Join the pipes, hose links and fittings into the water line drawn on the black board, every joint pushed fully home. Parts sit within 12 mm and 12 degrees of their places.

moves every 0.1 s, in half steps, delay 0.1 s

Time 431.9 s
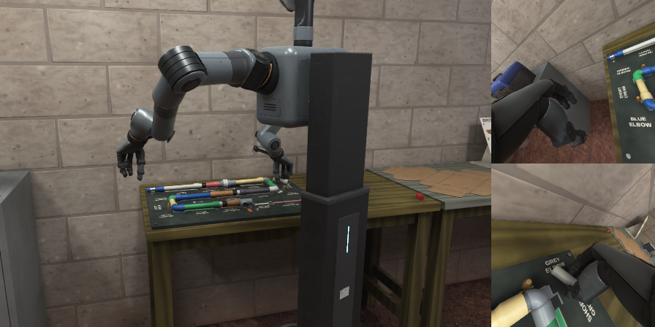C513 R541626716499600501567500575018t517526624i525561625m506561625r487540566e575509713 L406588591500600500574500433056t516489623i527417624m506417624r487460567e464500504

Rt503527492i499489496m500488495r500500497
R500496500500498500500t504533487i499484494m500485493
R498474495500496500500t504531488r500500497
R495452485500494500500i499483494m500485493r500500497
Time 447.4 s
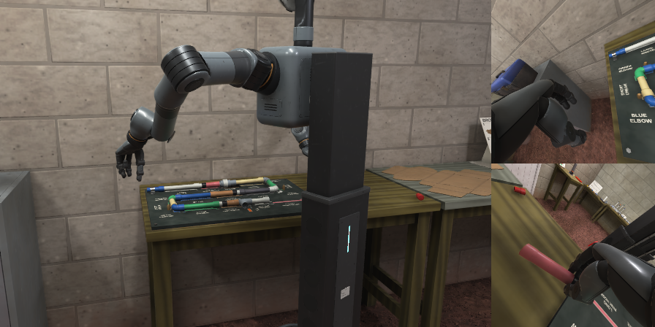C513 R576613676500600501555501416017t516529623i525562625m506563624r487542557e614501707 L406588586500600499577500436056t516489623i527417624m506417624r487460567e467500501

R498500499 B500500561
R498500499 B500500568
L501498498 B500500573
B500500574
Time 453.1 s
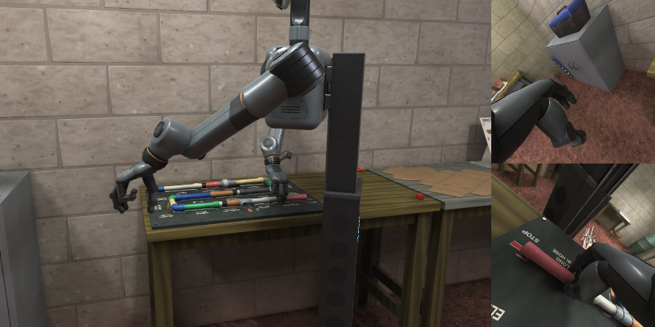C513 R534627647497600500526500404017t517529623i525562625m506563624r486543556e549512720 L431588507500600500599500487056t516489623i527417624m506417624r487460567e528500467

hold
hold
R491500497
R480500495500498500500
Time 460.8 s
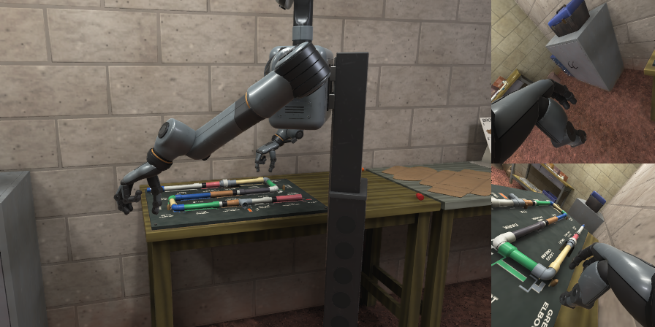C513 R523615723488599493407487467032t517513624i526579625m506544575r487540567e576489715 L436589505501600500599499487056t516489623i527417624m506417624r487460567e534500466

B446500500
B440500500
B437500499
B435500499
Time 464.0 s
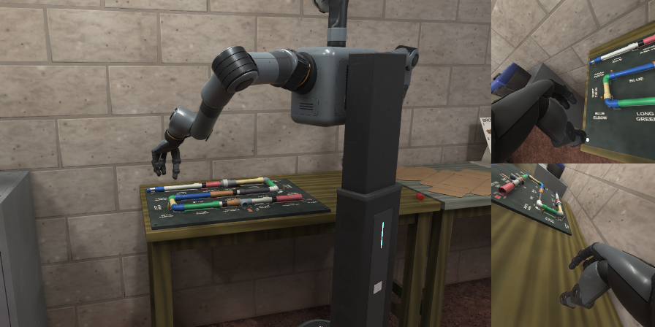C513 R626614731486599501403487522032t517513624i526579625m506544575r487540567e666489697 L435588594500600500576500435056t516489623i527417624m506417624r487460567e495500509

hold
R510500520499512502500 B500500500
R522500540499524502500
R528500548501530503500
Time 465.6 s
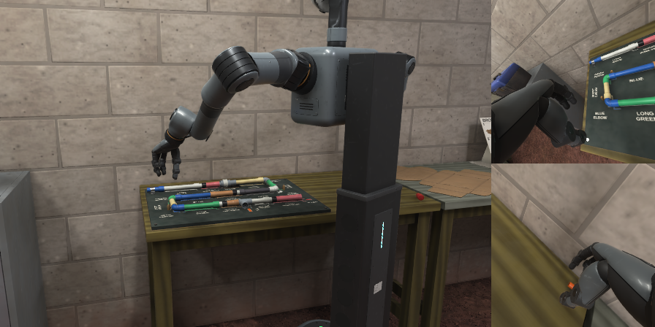C513 R645615771485598515451480585032t517513624i526579625m506544575r487540567e664496700 L435588595500600500576500435056t516489623i527417624m506417624r487460567e495500509

R526500547504530501500
R519506536503522499500
R512510526501516498500
R506510513500510500500
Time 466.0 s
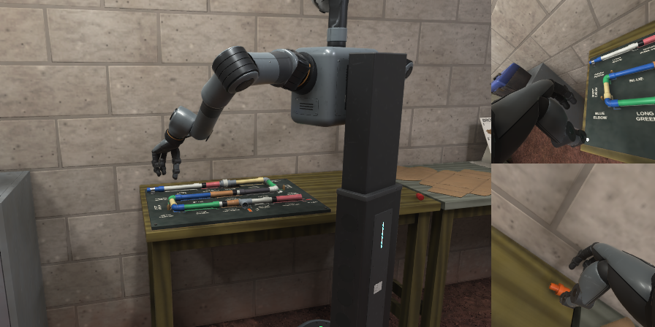C513 R651615781487597520471477593032t517513624i526579625m506544575r487540567e662500702 L435588595500600500576500435056t516489623i527417624m506417624r487460567e495500509

R504504508
R501502503
hold
hold
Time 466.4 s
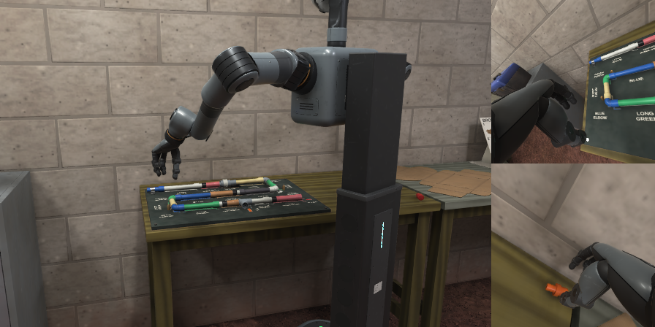C513 R651617783488597520476477594032t517513624i526579625m506544575r487540567e661502703 L435588595500600500576500435056t516489623i527417624m506417624r487460567e495500509

R505516504502504501500t500505500i500495500
R509532505502506501500t500510500
R509540503500504500500i500495500
R508542503501504498500t500505500i500494500e487538508
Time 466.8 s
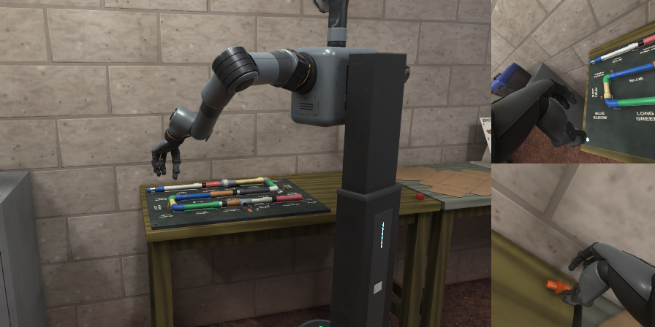C513 R652621784488597522478476595024t517519624i526575625m506544575r487540567e661505703 L435588595500600500576500435056t516489623i527417624m506417624r487460567e495500509

R502538501t500502499i500496499e484534509
R500526500t501511497i499488497m500500498r500500498
R500516500t500504499i500496499m500500499r500500499
R500510500t500508499i499492499m500500498r500500498
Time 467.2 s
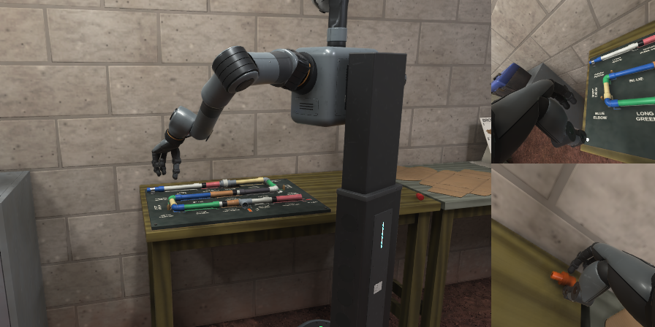C513 R653628784489597522479476595010t518528622i525565623m506544574r487540566e658513705 L435588595500600500576500435056t516489623i527417624m506417624r487460567e495500509

R500506500t499494502i500505502m500500501r500500501
Rt499493502
Rt499491502i501506501
Rt498491501i500502500
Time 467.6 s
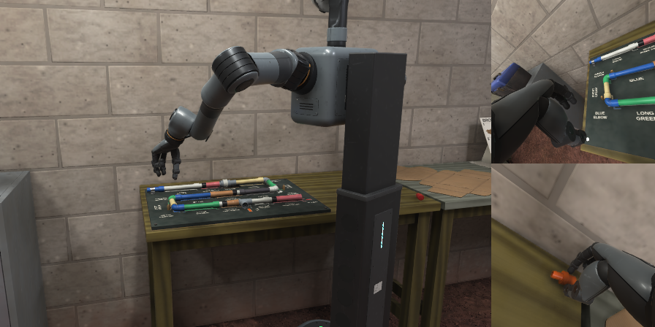C513 R653628784489597522479476595011t518528623i525568625m506544575r487540566e658513705 L435588594500600500576500435056t516489623i527417624m506417624r487460567e495500509

Rt499498501i500497500
Rt499503501i499495500
Ri499495500
Rt499503500i499494500
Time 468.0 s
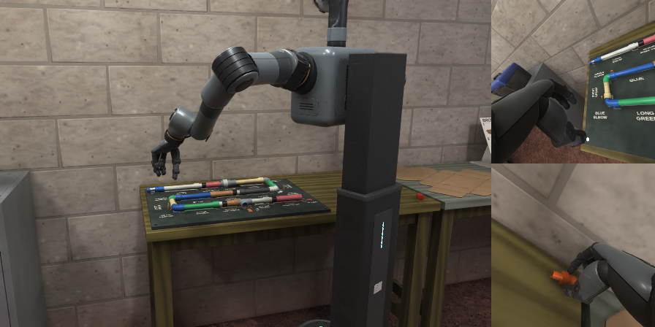C513 R653628784489597522479476595008t517530624i525566625m506544575r487540567e658513705 L435588594500600500576500435056t516489623i527417624m506417624r487460567e495500509

Rt499505500i499494500
Rt500501499i500498499
Rt500506498i499494497m500500499r500500499
Rt500510497i499490496m500500497r500500497
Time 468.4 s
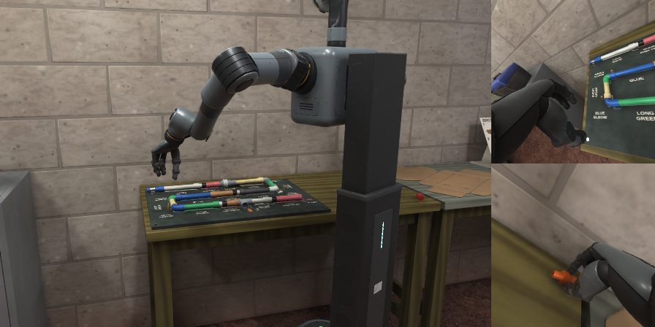C513 R653628784489597522479476595006t517531624i525563625m506544575r487540567e658513705 L435588594500600500576500435056t516489623i527417624m506417624r487460567e495500509

Rt501512497i499488497
Ri499489497m500500497r500500497
Rm500500497r500500497
Rm500500497r500500497
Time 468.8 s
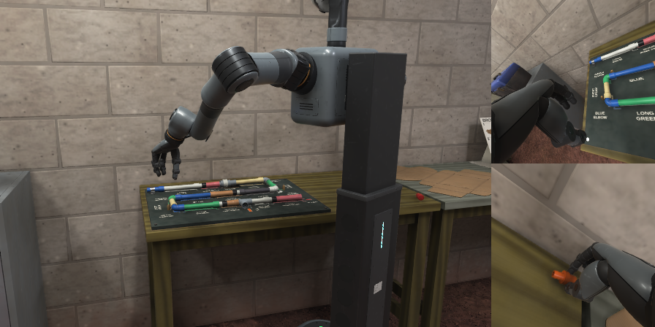C513 R653628784489597522479476595004t517533623i525563625m506544571r487540563e658513705 L435588594500600500576500435056t516489623i527417624m506417624r487460567e495500509

Rm500500497r500500497
hold
Rm500500497r500501497
hold
Rm500500497
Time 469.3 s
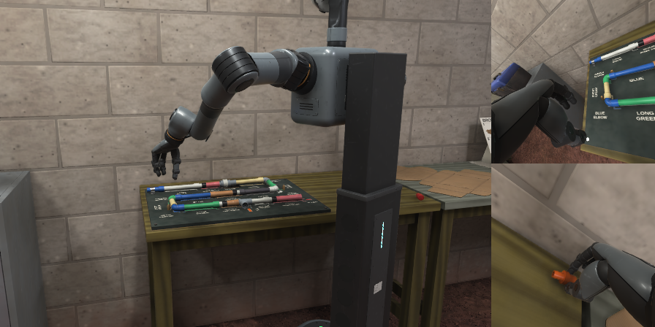C513 R653628784489597522479476595004t517533623i525563625m506544567r487541558e658513705 L435588594500600500576500435056t516489623i527417624m506417624r487460567e495500509

Rr500501499
hold
R500504500t502510497m500501499r500501499
R499484497500498500500
R497458490
R491440471500494500500
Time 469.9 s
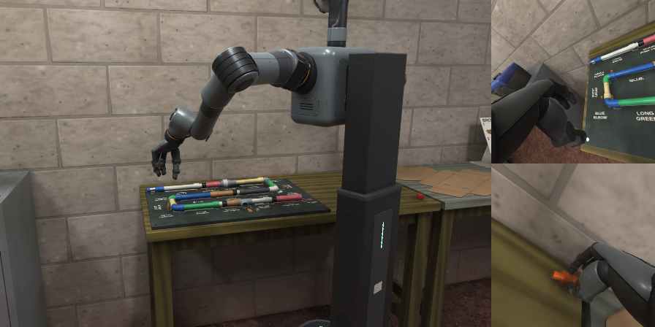C513 R653627784489597522479476595004t516533623i525563625m506545564r486542557e658512705 L435588595500600500576500435056t516489623i527417624m506417624r487460567e495500509

R485436446500488500500
R480448425499486502500
R476466411499482502500
R476484407499480502500
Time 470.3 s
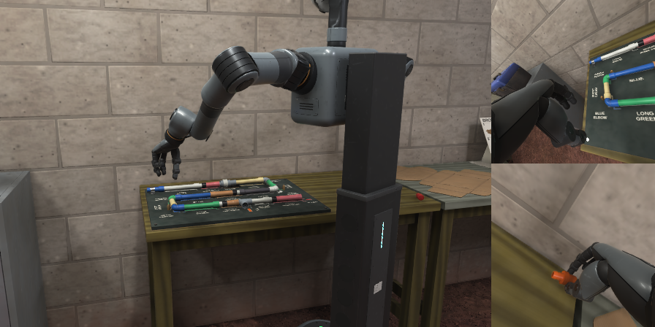C513 R650615773488597521472476593005t516533623i525563625m506545564r486542557e663496701 L435588594500600500576500435056t516489623i527417624m506417624r487460567e495500509

R475496404497480501500
R473500401497480501500
R473500401500480500500
R474500400500480500500
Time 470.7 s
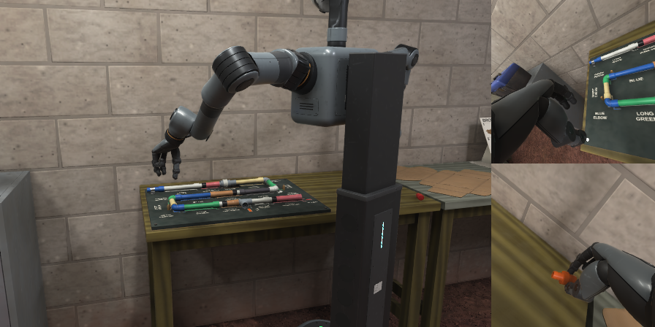C513 R645613752485597519459477588005t516533623i525563625m506545564r486542557e666488696 L435588595500600500576500435056t516489623i527417624m506417624r487460567e495500509

R475500404499480502500
R476500411499482502500
R481502423497484501500
R486500455
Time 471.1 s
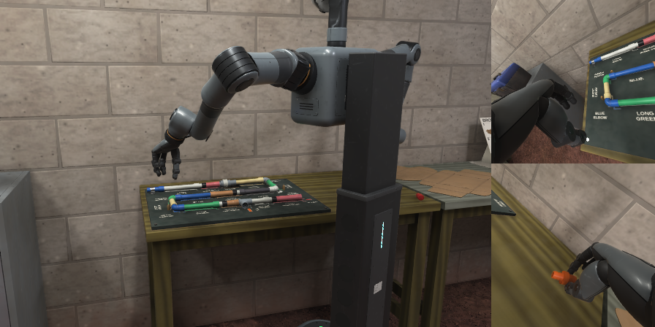C513 R639613731483597517447476581005t516533623i525563625m506545564r486542557e667484694 L435588595500600500576500435056t516489623i527417624m506417624r487460567e495500509

R495500485t504510497i499488496
hold
hold
hold
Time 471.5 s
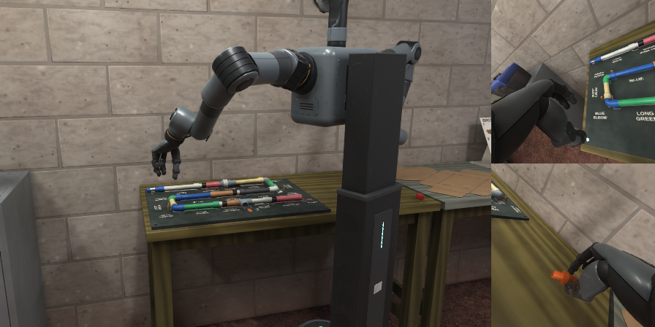C513 R638613725482597515443477579005t517532623i525562625m506545564r486542557e667484694 L435588595500600500576500435056t516489623i527417624m506417624r487460567e495500509

hold
B500500503
B500500514
B500500532
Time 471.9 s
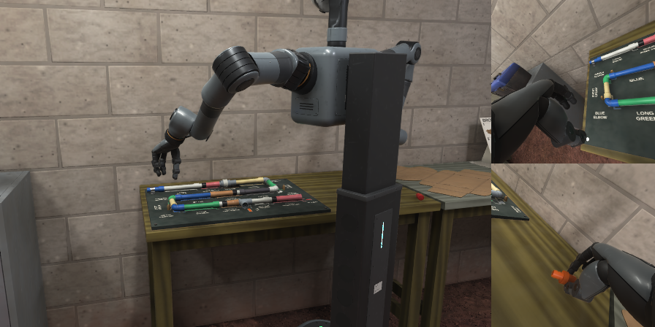C513 R637613725481597515443477579005t518532623i525562625m506545564r486542557e667484694 L435588594500600500577500436056t516489623i527417624m506417624r487460567e495500509

L499500497 B500500549
R498498499500498500500 B500500561
R496498499 L499502496 B500500566
B500500566
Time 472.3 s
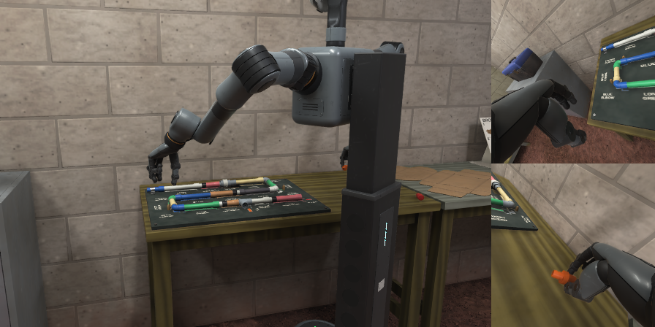C513 R617613732479597512431477569005t518532623i525562625m506545564r486542557e653484704 L437588571500600500585500448056t516489623i527417624m506417624r487460567e508500498

B500500562
B500500554
B500500542
R502500501 L499498502 B500500525
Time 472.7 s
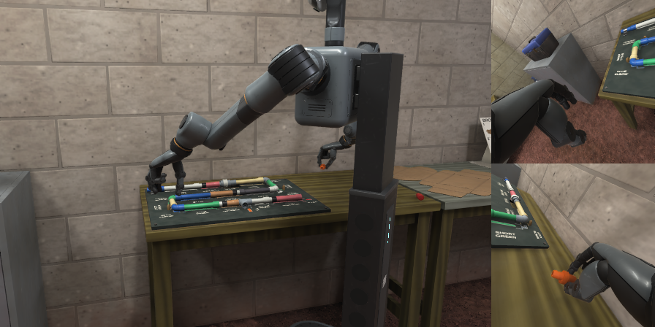C513 R592613735477597508420477555005t518532623i525562625m506545564r486542557e632484715 L445588544500600500593500464056t516489623i527417624m506417624r487460567e528500486

Rt501511497 B500500509
R504500501502502501500 L499500504
L501500504
hold
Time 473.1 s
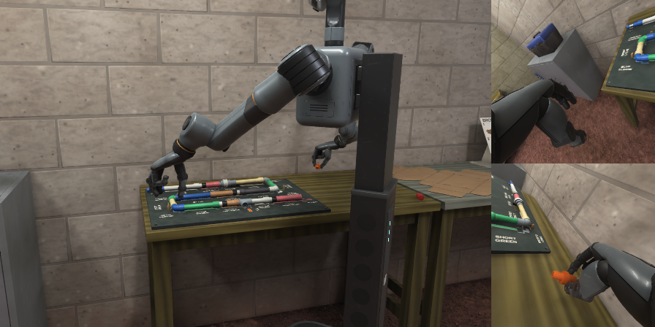C513 R588612736477597508419476553005t517532623i525562625m506545564r486542557e626484717 L446588541500600500594500467056t516489623i527417624m506417624r487460567e533500483

hold
hold
R502498469500494500500
R507498437500488500500
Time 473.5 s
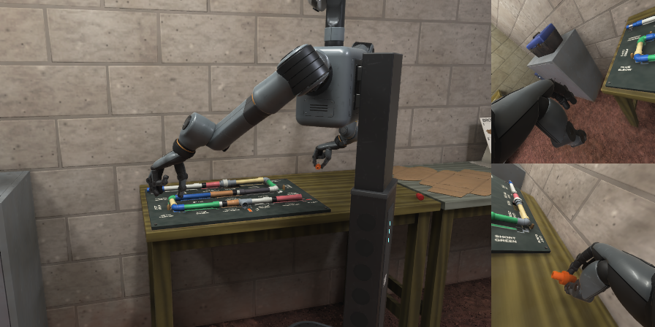C513 R588612735477597508418476553005t516532623i525562625m506545564r486542557e626484717 L446588541500600500594500467056t516489623i527417624m506417624r487460567e533500483

R510500419500484500500
R509500410500482500500
R509502408500482500500
R507508407500482500500
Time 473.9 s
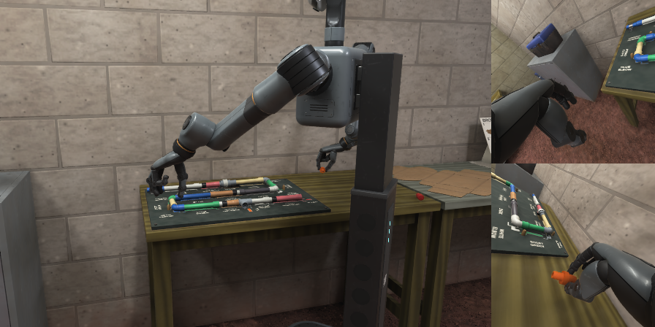C513 R590612716476597506412476542005t516532623i525562625m506545564r486542557e627484717 L446588541500600500594500467056t516489623i527417624m506417624r487460567e533500483

R509520410497482501500
R510532417497484501500
R506546434500486500500
R505556451500490500500t504510497
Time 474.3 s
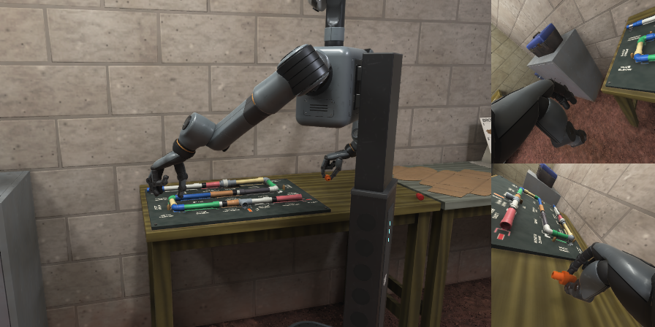C513 R592618697476597502408476531005t516532623i525562625m506545564r486542557e628492718 L446588541500600500594500467056t516489623i527417624m506417624r487460567e533500483

R504552472498494499500
R501540490
R501524498
R501512498
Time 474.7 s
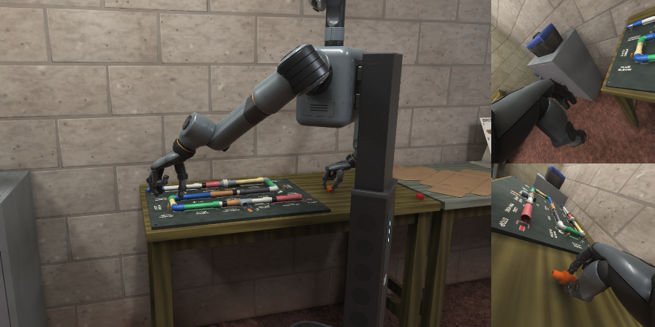C513 R593628692476597501407476527005t518532623i525562625m506545564r486542557e629504719 L446588541500600500594500467056t516489623i527417624m506417624r487460567e533500483

hold
R500502500
hold
hold
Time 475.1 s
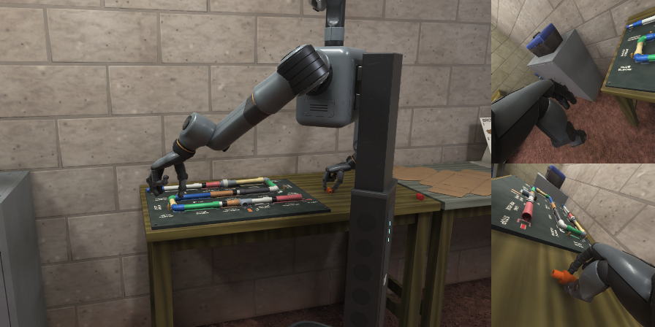C513 R593629692476597501407477527005t518532623i525562625m506545564r486542557e629506719 L446588541500600500594500467056t516489623i527417624m506417624r487460567e533500483

Rt501505499i500494498
Rt499500500i500499500
Rt500499500i500501500
Rt500498500i500501500
Rt500497500i500501500
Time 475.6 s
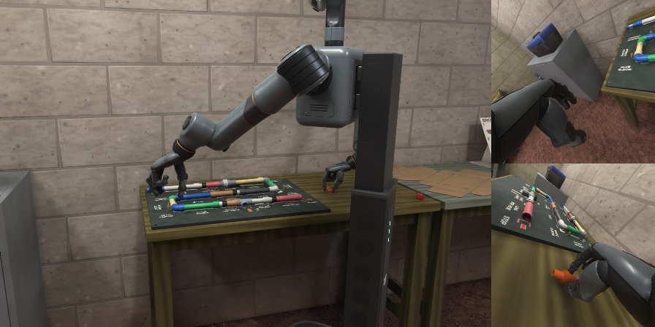C513 R593629692476597501407477527006t518532623i525565625m506545564r486542557e629506719 L446588541500600500594500467056t516489623i527417624m506417624r487460567e533500483

Rt500496500i500502499
Rt500488500i501508499m500499504r500499504
Rt499480501i501513500m500500506r500498506
Rt499476500i501512500m500500506r500498507
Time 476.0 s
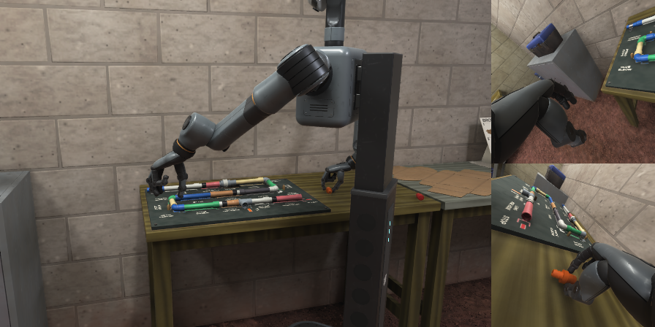C513 R593629692476597501407477527012t518528622i526570625m506544566r487542559e629506719 L446588541500600500594500467056t516489623i527417624m506417624r487460567e533500483

Rt498477500m500500506r500499505
Rt498478500i500502500m500499505r500500504
Rt498481500
Rt498483500m500500502
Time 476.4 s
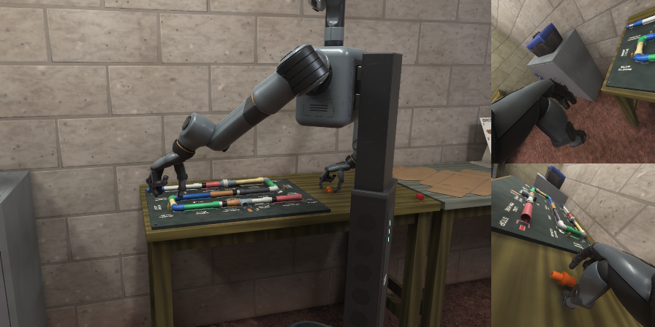C513 R592628692476597501407477527030t518515622i527579625m506544573r487540566e629505719 L446588541500600500594500467056t516489623i527417624m506417624r487460567e533500483

Rt498484500
R506484500
R506440500
R500428500t500503501
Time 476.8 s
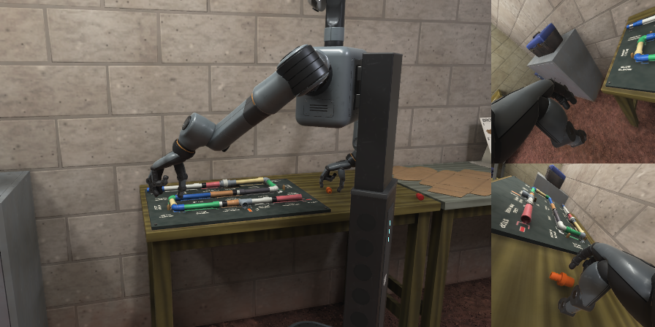C513 R593625692477597500406477527044t516501622i526579625m506544575r487540566e629503719 L446588541500600500594500467056t516489623i527417624m506417624r487460567e533500483

R498460499t501511501
Rt501512501
hold
Rt500504500
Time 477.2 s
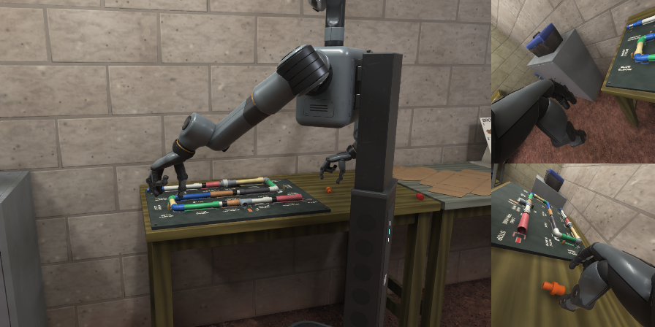C513 R593617691476597501407477527034t517511624i526579625m506544575r487540566e629494718 L446588541500600500594500467056t516489623i527417624m506417624r487460567e533500483

hold
hold
Rt500497500i500504501m500500504
Rt500489501i501510501m500502521
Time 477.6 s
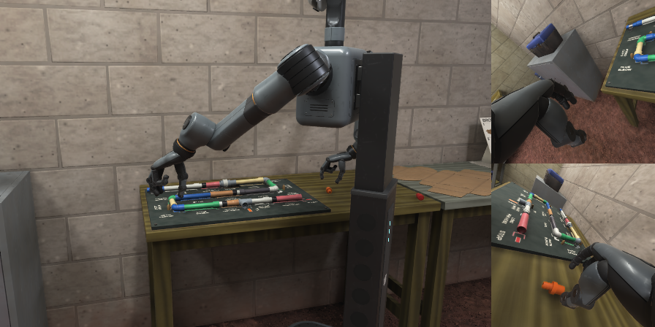C513 R593617692476597501407477527032t517513624i527579625m506544575r487540566e629494718 L446588541500600500594500467056t516489623i527417624m506417624r487460567e533500483

Rt500481500i502519500m500523541
R500500500t500479498i502519498m500555542
Rt500485497m500553526
Ri501508498m500535508
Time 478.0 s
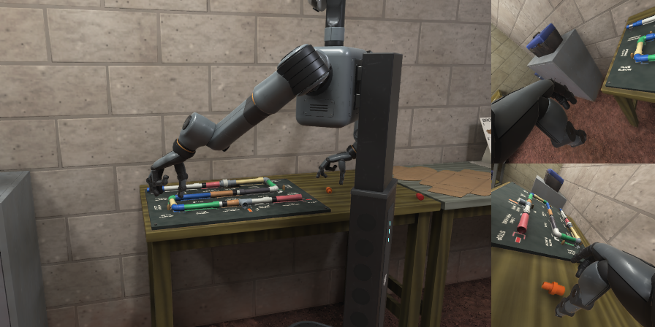C513 R593617692476597501407477527081t517493623i528600625m506580623r487540566e629494718 L446588541500600500594500467056t516489623i527417624m506417624r487460567e533500483

Rm500517500
hold
Rt500506502i500496501m500500499
R500490500500492500500t500515502i499488501m500491499
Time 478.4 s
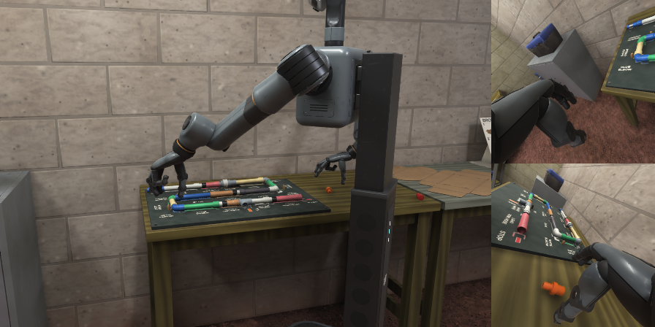C513 R593617691476597501407477527096t516488622i529606623m506606625r487540566e629494718 L446588541500600500594500467056t516489623i527417624m506417624r487460567e533500483

R500480500501484498500t500518502i499485501m500488500
R500484500501476498500t500514500i499487500m500488500
R498494499501468498500t500511500i499488500m500487500
R498500499501464498500t500505500i499495500m500488500
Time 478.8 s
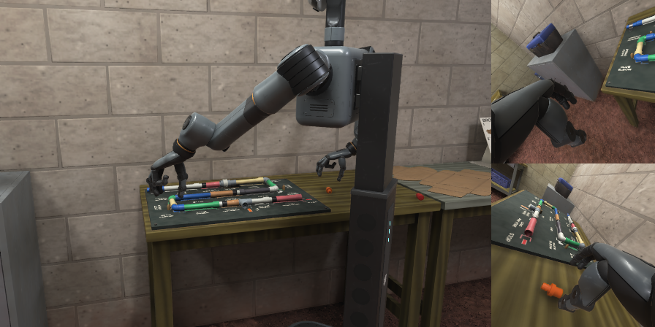C513 R593614691477597498403478513067t517507624i527589625m506592624r487540566e629489717 L446588541500600500594500467056t516489623i527417624m506417624r487460567e533500483

R500500500499464497500t500504500i500495500m500495500
R501500498499464497500t500501500i500499500
R499500497501462498500t500506500i500497500m500499500
R499500497501462498500t500499500i500499500m500499500
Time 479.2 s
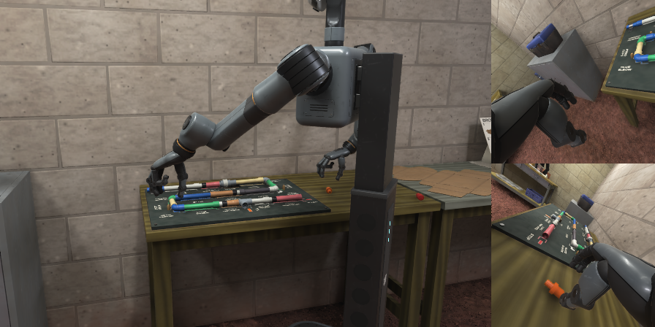C513 R593615691481598492403480486056t517511624i527583625m506584624r487540566e628486717 L446588541500600500594500467056t516489623i527417624m506417624r487460567e533500483

R498500499501464498500t500503500i500497500m500497500
R498500499501464498500t500499500i500499500
R499500497501464498500
R499500497501464498500
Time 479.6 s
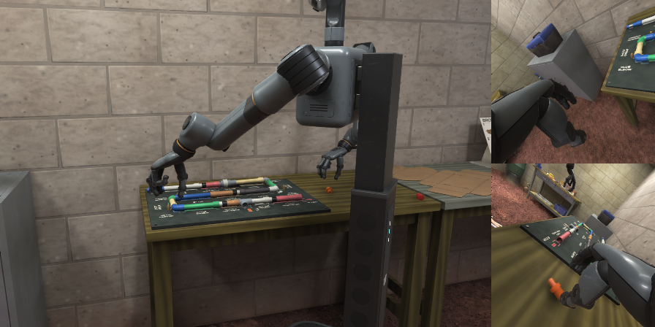C513 R593615690486598488411482459051t517513624i527581625m506581624r487540566e628485717 L446588541500600500594500467056t516489623i527417624m506417624r487460567e533500483

R499500497501462498500
R499498497503462499500
R499500496503464499500
R499500497501464498500
